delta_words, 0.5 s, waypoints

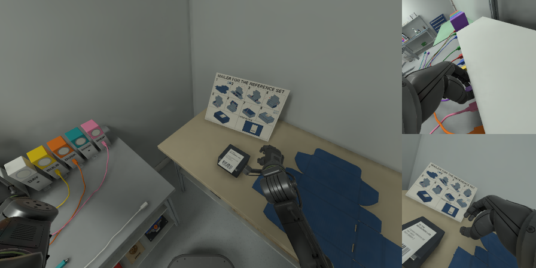R 233 498 335, -2 85 52, 48 -45 76, 21, tips 13 22 104, 20 56 106, 5 57 105, -8 34 56, -18 33 50. L -769 608 153, -21 97 13, 55 1 84, 12, tips 10 -29 103, 21 -52 107, 5 -53 106, -8 -36 47, -18 -35 43. Base. Head 0 48. Camera 1513, 0 74 67, 100 0 0

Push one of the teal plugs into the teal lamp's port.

R right 0 tipaway 0 close 1t500499501i500500500m500500500l501500499 L right 37 up 37 near 30 cw 3 open 11t502506501i500495499m500497500r500502507l500502504 B500500500
